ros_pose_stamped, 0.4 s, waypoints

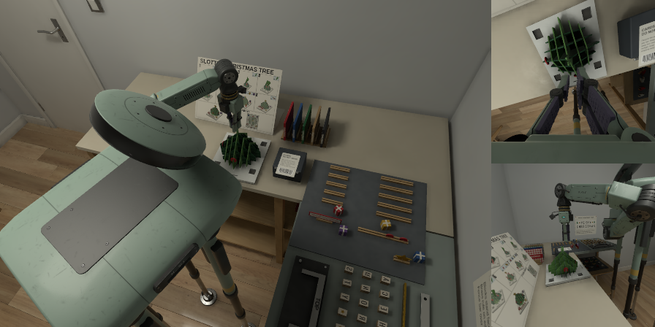R 549 174 221, 0 0 -100, 2 -100 0, 12. Base. Camera -85 -498 1097, 45 45 -77, 63 -77 -9
pose: {position: {x: 0.5494, y: 0.1742, z: 0.2208}, orientation: {x: -1.000, y: -0.009, z: 0.001, w: 0.001}}
gripper: {position: 0.0120}
base: {forward: 0.0000, left: 0.0000, turn_left: 0.000}

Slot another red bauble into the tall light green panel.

pose: {position: {x: 0.5558, y: 0.0257, z: 0.2236}, orientation: {x: -0.993, y: 0.117, z: 0.001, w: -0.001}}
base: {forward: 0.0002, left: 0.0000, turn_left: 0.000}
